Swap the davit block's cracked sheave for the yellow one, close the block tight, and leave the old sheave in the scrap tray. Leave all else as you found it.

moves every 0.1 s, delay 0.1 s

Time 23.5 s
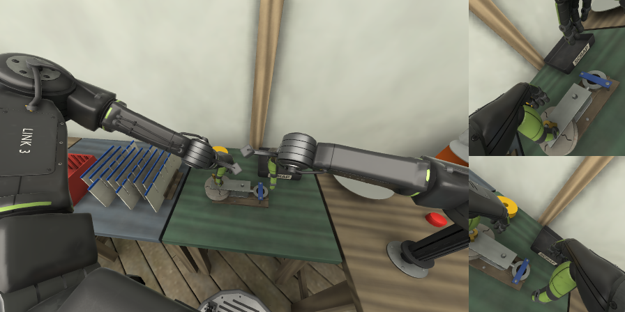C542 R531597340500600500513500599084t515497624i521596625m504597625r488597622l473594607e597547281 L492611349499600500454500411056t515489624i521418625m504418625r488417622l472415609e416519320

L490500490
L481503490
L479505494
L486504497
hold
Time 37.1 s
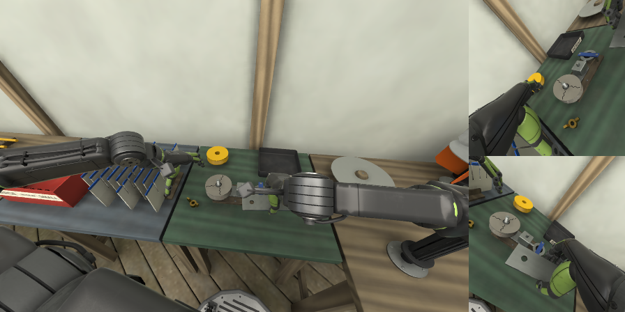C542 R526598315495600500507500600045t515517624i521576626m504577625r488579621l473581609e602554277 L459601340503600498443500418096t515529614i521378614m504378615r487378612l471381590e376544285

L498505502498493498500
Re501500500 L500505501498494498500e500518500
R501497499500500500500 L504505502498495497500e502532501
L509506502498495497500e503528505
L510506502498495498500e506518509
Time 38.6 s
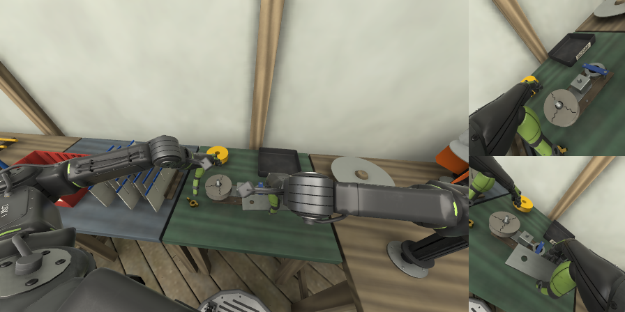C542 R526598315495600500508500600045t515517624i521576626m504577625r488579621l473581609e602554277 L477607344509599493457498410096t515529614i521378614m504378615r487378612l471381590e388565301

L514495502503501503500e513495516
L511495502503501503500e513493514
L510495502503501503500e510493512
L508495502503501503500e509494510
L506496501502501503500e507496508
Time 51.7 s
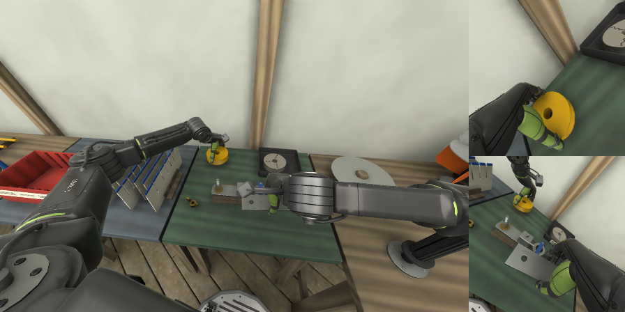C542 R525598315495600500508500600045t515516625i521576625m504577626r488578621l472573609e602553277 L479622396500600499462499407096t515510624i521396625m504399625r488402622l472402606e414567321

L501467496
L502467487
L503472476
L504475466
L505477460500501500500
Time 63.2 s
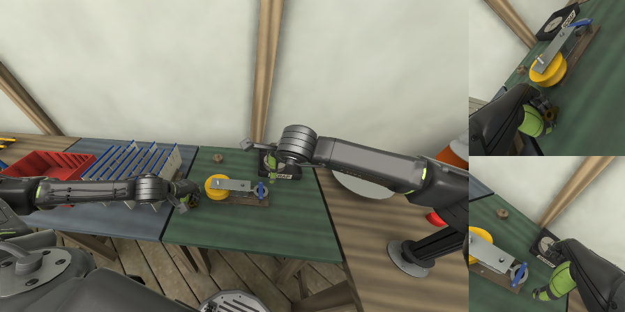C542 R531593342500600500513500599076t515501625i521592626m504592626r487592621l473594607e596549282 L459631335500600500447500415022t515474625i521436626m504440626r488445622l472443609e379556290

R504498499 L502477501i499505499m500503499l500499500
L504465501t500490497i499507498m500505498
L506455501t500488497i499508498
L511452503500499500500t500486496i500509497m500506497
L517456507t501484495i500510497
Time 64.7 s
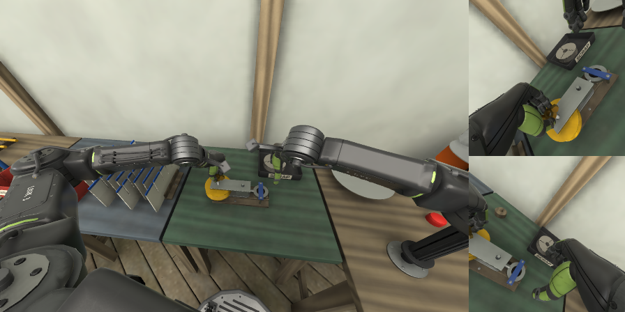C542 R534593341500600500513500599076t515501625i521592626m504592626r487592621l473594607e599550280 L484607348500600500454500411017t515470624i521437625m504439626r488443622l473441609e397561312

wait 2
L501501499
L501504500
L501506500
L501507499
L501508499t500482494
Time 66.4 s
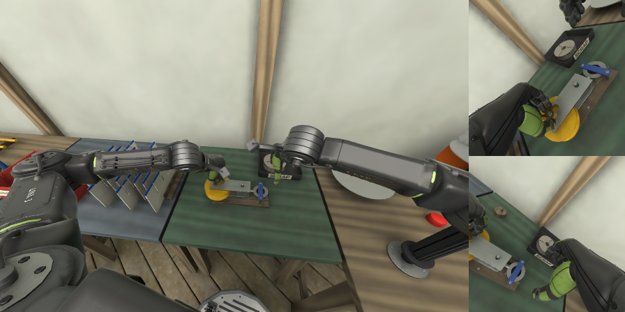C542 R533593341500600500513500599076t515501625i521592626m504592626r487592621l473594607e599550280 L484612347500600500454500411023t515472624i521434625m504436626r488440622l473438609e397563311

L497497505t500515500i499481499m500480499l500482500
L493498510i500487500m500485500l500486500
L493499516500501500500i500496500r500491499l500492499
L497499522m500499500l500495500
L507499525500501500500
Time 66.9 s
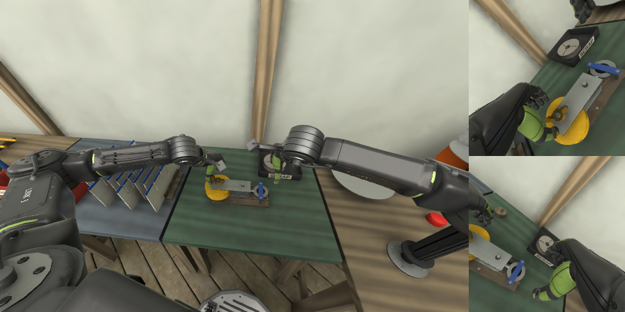C542 R534593341500600500513500599076t515501625i521592626m504592626r487592621l473594607e599550280 L481611354500600500454500411056t515488624i521417625m504417625r487420622l472417609e396562310

L518499524500502500500r500498500l500499500
L528499514501502500500
L532499501e525504517
L527498484501501500500t502495500
L517498472t504495500
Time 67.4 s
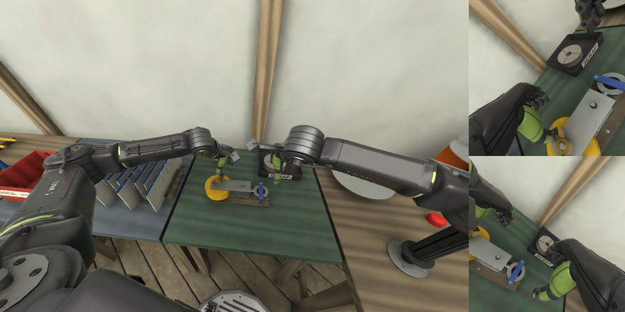C542 R534593341500600500513500599076t515501625i521592626m504592626r487592621l473594607e599550280 L492611361500600500451500413058t512490624i521417625m504417625r487417621l472415609e406564317

L501500467500502500500t505498500
L485500471t505501501
L474500483500501500500
L470500497500501500500t501504501
L475500513499501500500t499505500
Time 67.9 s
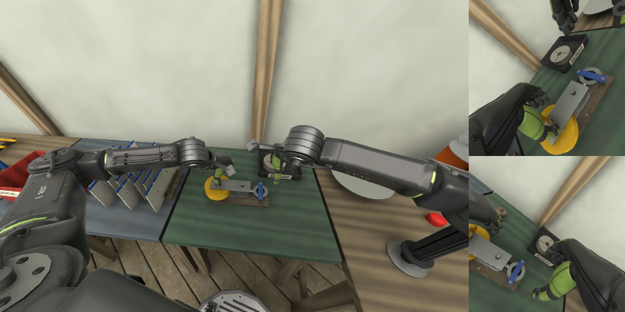C542 R533593341500600500513500599076t515501625i521592626m504592626r487592621l473594607e598550280 L489611349500600500449500414052t518485624i521417625m504417625r487417621l472415609e401564314

L485499525500502500500t497504500
L500499530t496503500
L514499527500501500500t495501500
L527499515500502500500t495498500e524502519
L532499501t497496499e523503517
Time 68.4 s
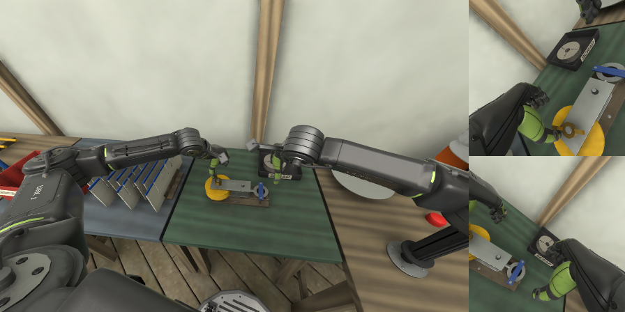C542 R534593342500600500512500599076t515501625i521592626m504592626r487592621l473594607e599550280 L486612362500600499447499415062t515494625i521417625m504417625r487417621l472415609e400563314

L528498485501501500500t499494500
L519498473501501500500t502494500
L504498468500502500500t504496500
L489499469t505499500
L476500480500501500500t505502500
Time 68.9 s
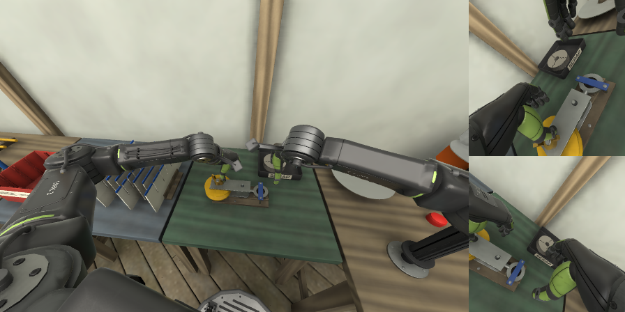C542 R534593341500600500513500599076t515501625i521592626m504592626r487592621l473594607e598550280 L494611352500600500444500417052t512484624i521417625m504417625r487417621l472415609e406564317

L470501494500501500500t503504500
L473500510500501500500t501505500
L481500523500502500500
L497499529t497504500
L511499528500501500500t496502500
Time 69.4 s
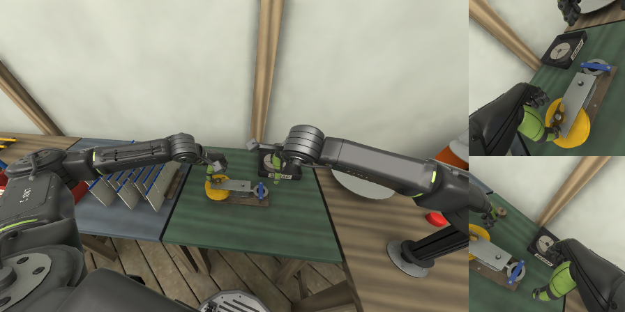C542 R534593342500600500513500599076t515501625i521592626m504592626r487592621l473594607e599550280 L482612355500600500442500419057t519490624i521417625m504417625r487417621l472415609e396562311

L525499518500502500500t496500500
L531498505t496497501e525503518
L530498489501501500500t499494501
L522498475501501500500t501493501
L507499467501502500500t504494500
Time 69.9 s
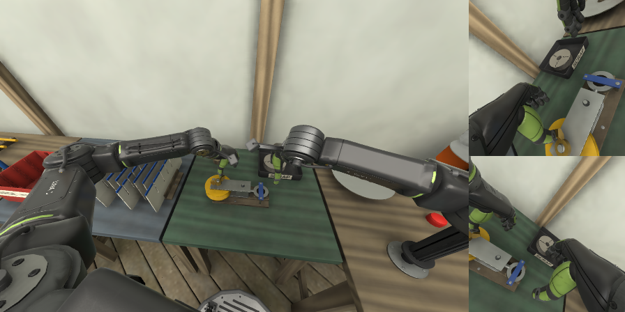C542 R534593341500600500513500599076t515501625i521592626m504592626r487592621l473594607e599550280 L495612359500600500440500420058t510491624i521417625m504417625r487417621l472415609e406563317

L492500467t505497500
L478500478500501500500t505501500
L471500492
L472500508499501500500t501505500
L479500520499502500500t499505500
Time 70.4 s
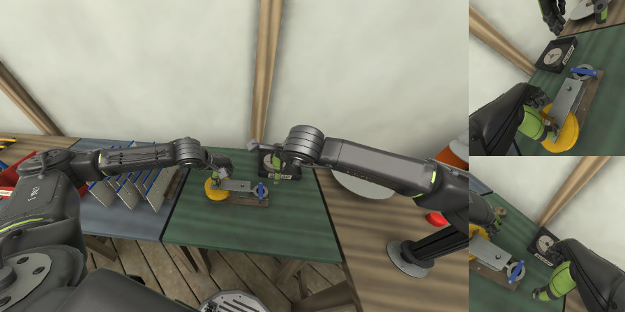C542 R534593341500600500513500599076t515501625i521592626m504592626r487592621l473594607e599550280 L487612349500600500438500422052t518485625i521417625m504417625r487417621l472415609e398563312

L493499528500502500500t497505500
L508499529t496503500
L523499520500502500500t496500500
L530498508t496497500e525502519
L530498492501502500500t498495500
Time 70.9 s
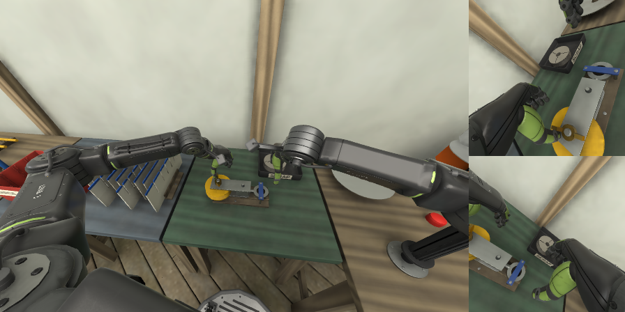C542 R534593342500600500513500599076t515501625i521592626m504592626r487592621l473594607e599550280 L489613361500600499435499424062t514494624i521417625m504417625r487417621l472415609e401563314

L524498478t500494500
L510499469t503494500
L495500467500501500500t505497500
L481500475500502500500t505500500
L472500487
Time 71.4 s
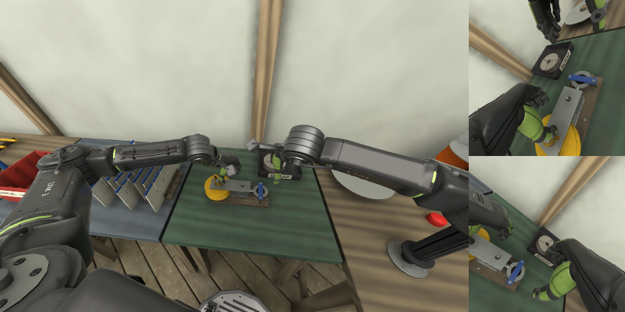C542 R533593341500600500513500599076t515501625i521592626m504592626r487592621l473594607e598550280 L494612349500600500433500426052t514484624i521417625m504417625r487417621l472415609e404564316

L471500504500501500500t502504500
L476500517500501500500t500505500
L490500525500502500500t498505500
L503499526
L513498520500501500500t496501500
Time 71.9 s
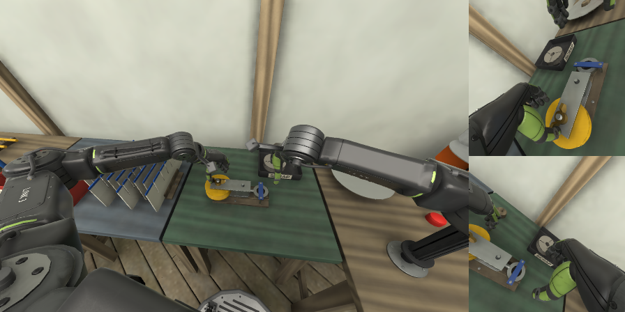C542 R534593342500600500512500599076t515501625i521592626m504592626r487592621l473594607e599550280 L484613356500600500431500427058t519490624i521417625m504417625r487417621l472415609e396561310

L517498512500501500500t495498500
L517498507t495491500
L516497504t496487500
L512497502t499483500
L509497502t501480500
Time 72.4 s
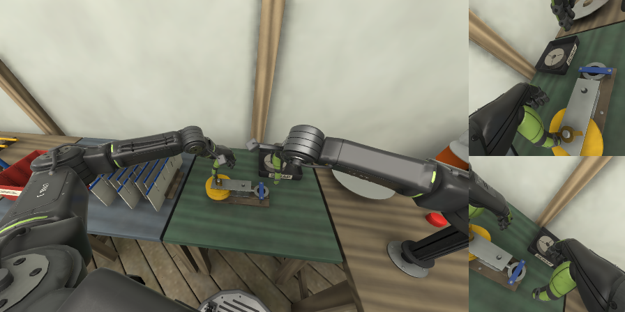C542 R534593342500600500512500599076t515501625i521592626m504592626r487592621l473594607e599550281 L490613361499600499431499428070t512502624i521417625m504417625r487417621l472415609e403563316

Lt503478500
Lt504476499
L505497500501501499500t505474499
L505497500t506474499
Lt506473498
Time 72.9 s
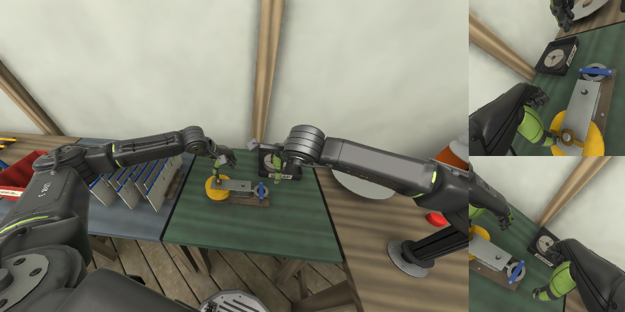C542 R534593342500600500513500599076t515501625i521592626m504592626r487592621l473594607e599550280 L490613361499600499430499428065t511497624i521417625m504417625r487417621l472415609e403563316

Lt507472498
Lt507471497
L509496500501501499500t508469497
L513495500501502499500t508468497
L518495500501504499500t509467496
L522495500501505499500t510465496e511499508
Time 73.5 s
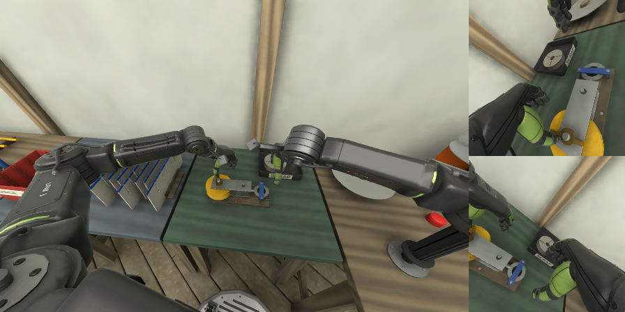C542 R534593342500600500513500599076t515501625i521592626m504592626r487592621l473594607e600550280 L491613361499600499429499430064t511497624i521417625m504417625r487417621l472415609e404563316

L524495500501506498500t512463495e511498508
L524495499501506498500t514461495
L524495499501506498500t516459494
L523494500501504497500t518458494
L522494500501502497500t519458494
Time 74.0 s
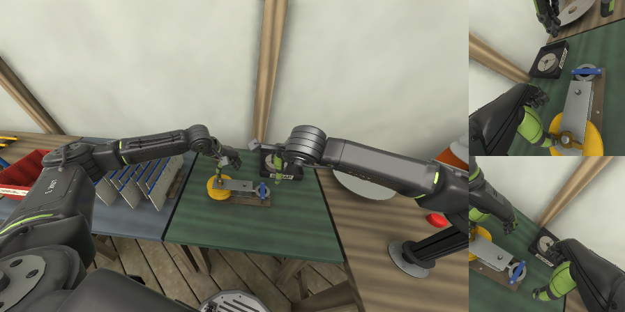C542 R535593342500600501513499599076t515501625i521592626m504592626r487592621l473594607e602550280 L495613360497600500422498438068t506500623i521417625m504417625r487417621l472415609e408563319

Lt520458494
Lt521458494
Lt522458493
Lt523458493
Lt524458493
Lt524458493
L513495500t524458493
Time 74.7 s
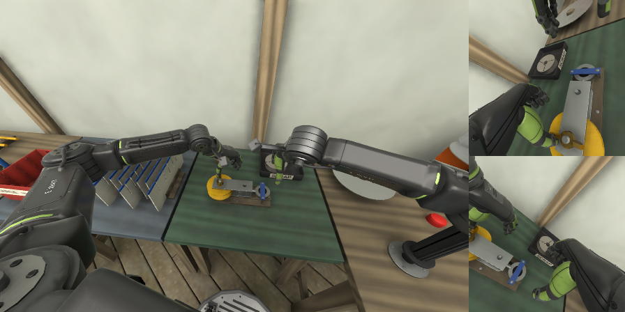C542 R536593341500600500513499599076t515501625i521592626m504592626r487592621l473594607e602550280 L496613360498600500421498439068t508500623i521417625m504417625r487417621l472415609e409563319

L503495500t525458493
L495495500
L490495499
L494488498
L500479498t511471493
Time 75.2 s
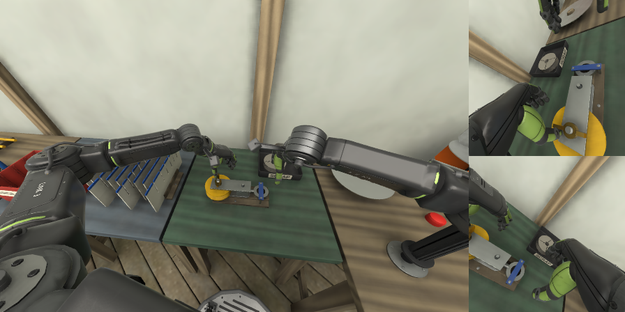C542 R535593341500600500513500599076t515501625i521592626m504592626r487592621l473594607e600550279 L488613360499600500420499440056t522489624i521417625m504417625r487417621l472415609e401561314

L499469495t509476494
L493464488t507480495
L479473481499499500500t493507503
L469482476t487523505
L465488475t485523504
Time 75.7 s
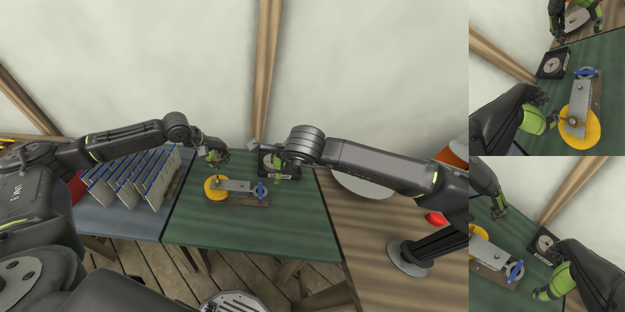C542 R534593341500600500513500599076t515501625i521592626m504592626r487592621l473594607e598550280 L482600356500600500421500439032t531464620i521417625m504417625r487417621l472415609e393556309

L468490477t490515501
L476491482
L484493487
L492496492
L497498496
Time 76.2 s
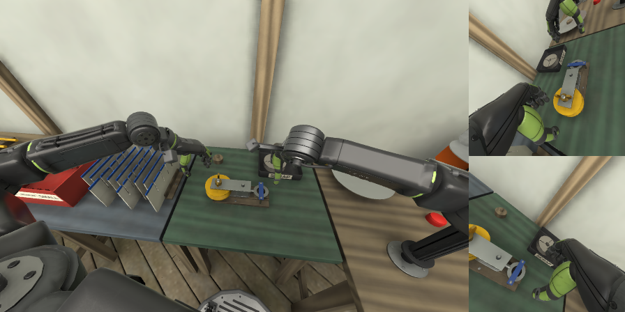C542 R534593342500600500512500599076t515501625i521592626m504592626r487592621l473594607e599550280 L467596346500600500421501439056t515488624i521417625m504417625r487417621l472415609e382551295

hold
hold
hold
hold
hold
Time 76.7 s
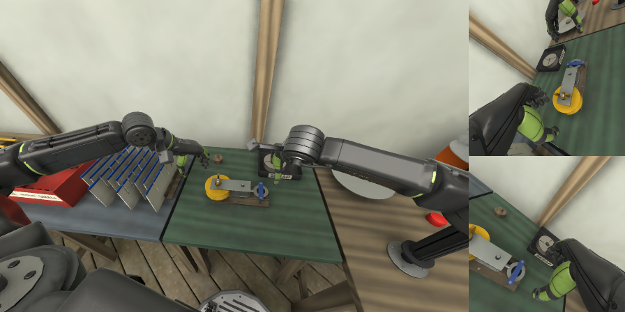C542 R534593342500600500513500599076t515501625i521592626m504592626r487592621l473594607e599550280 L466595345500600500421500439056t515488624i521417625m504417625r487417621l472415609e381551294

hold
hold
hold
hold
hold
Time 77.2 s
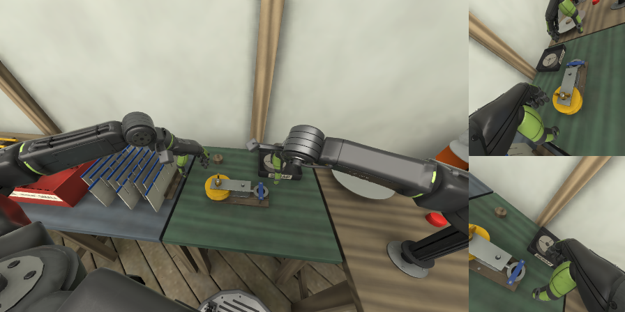C542 R534593341500600500513500599076t515501625i521592626m504592626r487592621l473594607e599550280 L466595345500600500421500439056t515488624i521417625m504417625r487417621l472415609e381551294

done
